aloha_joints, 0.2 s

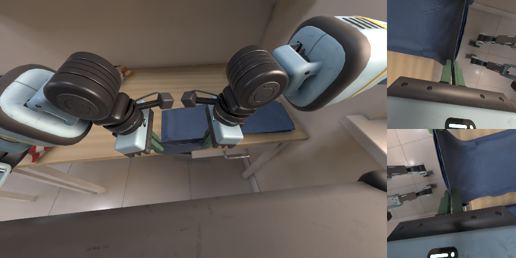R joints 131 36 -96 130 97 -70 3, 365 -63 985, 5 26 -97, 100 0 5, 6. L joints 98 32 -61 131 86 -100 3, 364 72 986, 4 -25 -97, -100 0 -5, 5. Torso joints 407. Base. Head -6 54. Camera 186 -7 1302, 58 -6 -81, -10 -100 0
[1.715, 0.558, -1.062, 2.285, 1.509, -1.747, 0.060, 0.05, 2.294, 0.631, -1.674, 2.271, 1.700, -1.218, 0.053, 0.05, 0.407, 0.000, 0.000, 0.000, -0.100, 0.949]

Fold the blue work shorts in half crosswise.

[1.749, 0.563, -1.073, 2.289, 1.541, -1.735, 0.076, 0.00, 2.308, 0.632, -1.662, 2.281, 1.719, -1.226, 0.062, 0.06, 0.406, 0.000, 0.000, 0.000, -0.099, 0.949]
